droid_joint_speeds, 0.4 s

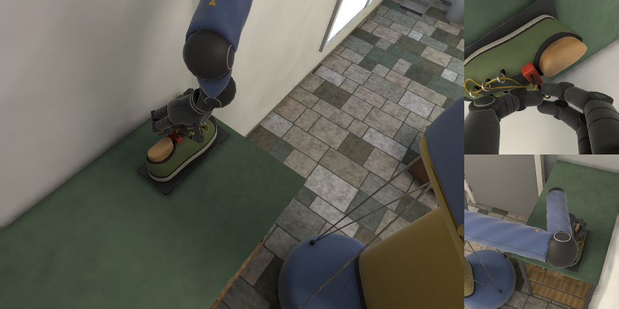R joints 97 40 -121 120 -72 -43 150, 745 -280 145, 52 -23 -82, 82 39 41, 0, tips 0 -9 158, 15 8 160, -15 4 159. Torso joints 826. Base. Camera 585 218 792, -2 -54 -84, -100 -4 5

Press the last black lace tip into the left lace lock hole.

[-0.02, 0.00, 0.00, -0.01, 0.01, -0.01, -0.01, 1.00, 0.000, 0.003, -0.003, 0.000, -0.003, -0.003, 0.000, -0.003, -0.003, 0.000, 0.000, 0.000, 0.000]
